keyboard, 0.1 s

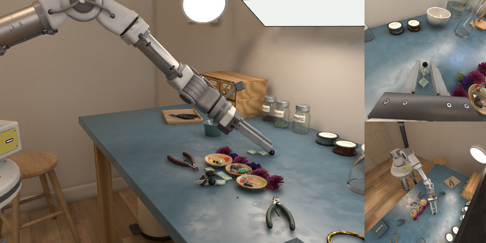R 221 301 836, 80 57 -18, -22 0 -97, 26. Camera 329, 0 27 96, 100 1 0

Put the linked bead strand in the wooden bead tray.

> d1 f3
